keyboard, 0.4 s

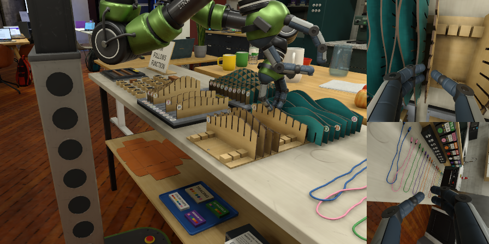R 245 95 551, 74 59 -32, 54 -81 -23, 12, tips 0 -15 145, 12 14 147, -12 14 147. L 290 291 891, 18 98 4, -85 17 -51, 11, tips 0 15 145, 12 -14 146, -12 -13 147. Base. Camera 381, 0 36 93, 100 1 0

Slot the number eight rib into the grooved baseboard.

L> f1 x11 thumb 0 -4 0 index 0 5 0 middle 0 5 0
